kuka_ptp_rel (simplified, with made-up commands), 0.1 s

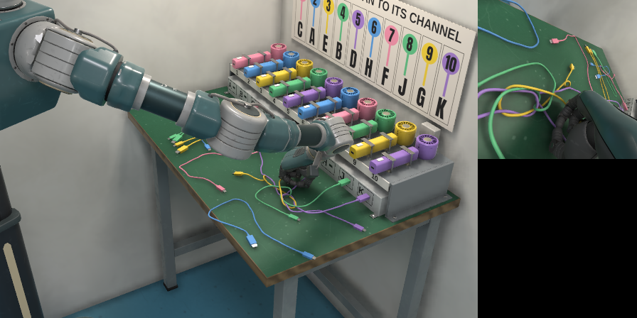R joints 53 50 -70 45 -62 72 51, 554 -373 -2, 25 0 -97, -23 97 -6, 0, tips 18 41 107, 19 54 107, 6 44 66, -10 40 58, -21 40 53. Torso joints 759. Base. Camera -484 -1045 892, 64 54 -55, 65 -76 0

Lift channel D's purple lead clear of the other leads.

PTP_REL {A1 1.65, A2 -2.55, A3 -1.19, A4 -3.78, A5 -1.80, A6 3.76, A7 -5.42}
GRIP(0.2)
SET_middle({middle_x 0.0, middle_y 1.0, middle_z 0.0})
